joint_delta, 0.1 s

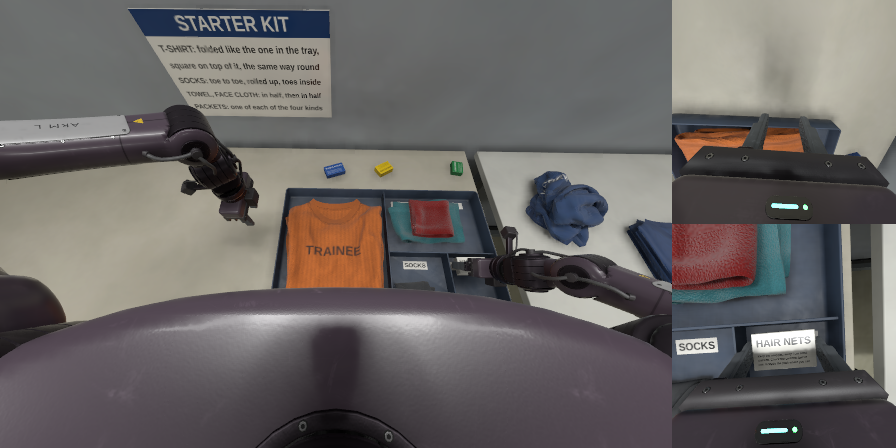R joints 77 102 -126 122 -23 -23 -87, 308 -404 45, 34 0 -94, -1 -100 0, 84. L joints 103 54 -120 116 -68 -6 58, 425 235 150, 8 1 -100, 100 -3 8, 44. Torso joints 822. Base. Head 0 63. Camera 117 -1 693, 45 0 -89, 0 -100 0

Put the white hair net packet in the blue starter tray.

R498496497498505499500499 B500500500 E500500
